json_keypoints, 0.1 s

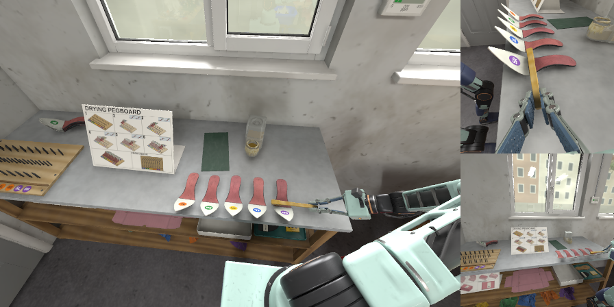R 378 -166 30, 16 79 -59, 97 -2 24, 13. Base. Head 6 49. Camera -2 143 758, 66 7 -75, 10 -99 0
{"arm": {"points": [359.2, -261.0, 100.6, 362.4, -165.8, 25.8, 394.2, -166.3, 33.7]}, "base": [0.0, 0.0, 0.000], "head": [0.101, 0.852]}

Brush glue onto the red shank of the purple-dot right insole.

{"arm": {"points": [358.5, -268.4, 100.3, 363.6, -174.0, 25.0, 392.0, -174.4, 32.1]}, "base": [0.0, 0.1, 0.000], "head": [0.098, 0.850]}
